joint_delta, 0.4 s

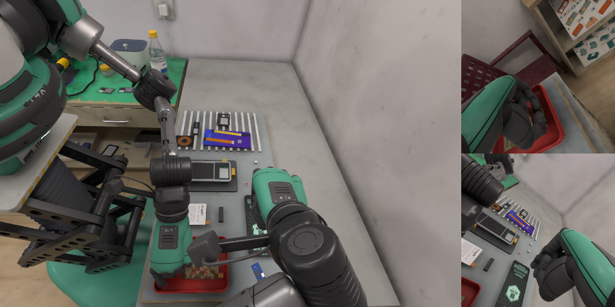R joints 59 40 -34 84 102 -86 -59, 533 -145 181, 0 26 -97, 1 97 26, 0, tips 21 44 81, 18 47 124, 6 44 74, -10 40 66, -22 38 60. L joints 57 2 -73 89 56 -64 -15, 361 -212 30, 0 -1 -100, -1 100 -1, 0, tips 17 -35 107, 19 -54 108, 7 -45 63, -10 -43 56, -22 -42 51. Torso joints 218. Base. Camera 457 -335 538, 6 65 -75, 100 -2 6

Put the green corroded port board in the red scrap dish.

R501501501502500500502500t500500500i500501501m500500500r500500500l500500500 L499505484490501524496500t500495497i501504498m500500500r500500500l500500500 T499 B500500500
